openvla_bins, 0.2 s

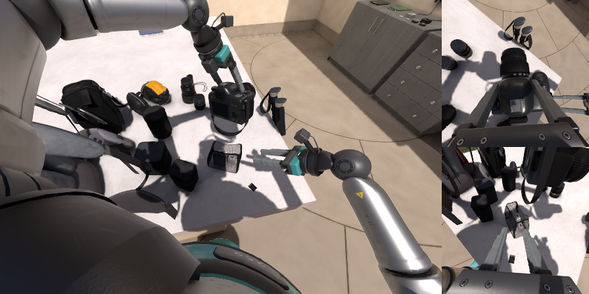R 129 29 515, -62 -4 78, 66 -57 49, 34. L 33 -198 523, 40 38 83, 78 34 -53, 72. Camera 651, 0 -57 -82

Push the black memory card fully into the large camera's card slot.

137 153 144 141 124 138 108 128 128 128 128 128 128 196
